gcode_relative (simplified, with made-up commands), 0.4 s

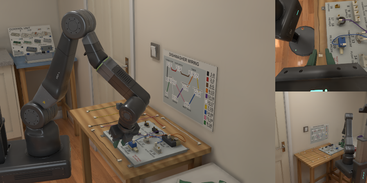R 377 -151 78, -16 49 -86, 95 31 0, 26. Base. Camera 215 -1306 723, 19 92 -34, 98 -21 -1

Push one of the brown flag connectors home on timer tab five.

G91 G1 X-13.2 Y-7.0 Z-6.6 A5.0 B1.3 C-29.8 S25.8
